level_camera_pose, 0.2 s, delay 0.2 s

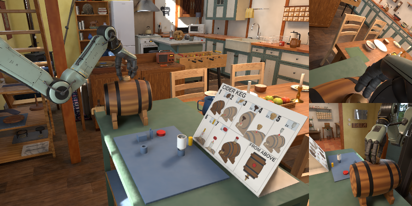R -157 310 1222, -1 100 1, 67 0 74, 51, tips 20 21 148, 31 91 150, 8 91 150, -14 50 73. Camera 569, 0 36 93, 100 1 0
R461577556499600501567500574051t500500500i500500500m500500500r500500500

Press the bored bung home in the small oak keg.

R459572554t499500500r500498507
